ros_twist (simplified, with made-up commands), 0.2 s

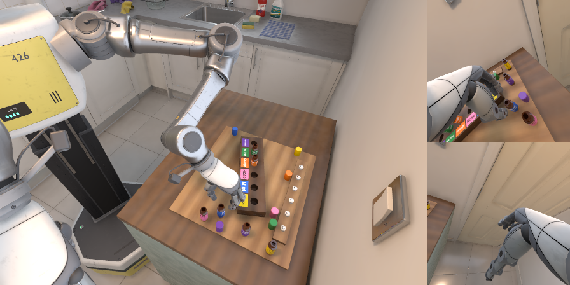R 661 -27 327, 0 0 -100, 100 0 0, 104, tips 9 -10 133, 25 112 135, 7 113 135, -11 113 131. L 612 296 101, 0 0 -100, -86 -51 0, 39, tips 14 -23 134, 26 -78 136, 7 -79 135, -11 -43 71. Base. Camera 843 67 699, -52 44 -73, 64 77 0

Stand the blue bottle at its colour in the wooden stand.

right_twist: {linear: {x: 0.000, y: 0.000, z: 0.000}, angular: {x: 0.00, y: 0.00, z: 0.00}}
right_gripper: {position: 0.104}
right_thumb: {thumb_x: 0.000, thumb_y: 0.000, thumb_z: 0.000}
right_index: {index_x: 0.000, index_y: 0.000, index_z: 0.000}
right_middle: {middle_x: 0.000, middle_y: 0.000, middle_z: 0.000}
right_ring: {ring_x: 0.000, ring_y: 0.000, ring_z: 0.000}
left_twist: {linear: {x: 0.001, y: -0.007, z: -0.011}, angular: {x: 0.00, y: 0.00, z: 0.00}}
left_gripper: {position: 0.039}
left_thumb: {thumb_x: 0.000, thumb_y: 0.000, thumb_z: 0.000}
left_index: {index_x: 0.000, index_y: 0.000, index_z: 0.000}
left_middle: {middle_x: 0.000, middle_y: 0.000, middle_z: 0.000}
left_ring: {ring_x: 0.000, ring_y: 0.000, ring_z: 0.000}
cmd_vel: {linear: {x: 0.000, y: 0.000}, angular: {z: 0.00}}
